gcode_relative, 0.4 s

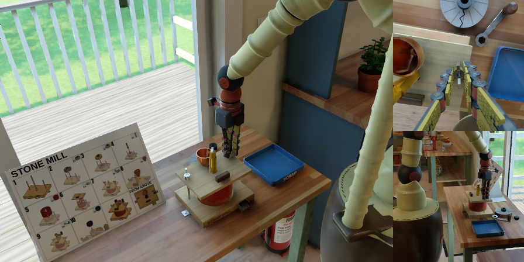R 397 375 156, 0 1 -100, 54 -84 0, 17. Camera -508 666 892, 81 -16 -56, -23 -97 -5

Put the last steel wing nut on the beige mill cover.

G91 G1 X-0.2 Y0.1 Z-3.9 A0.0 B0.0 C0.0 S9.2
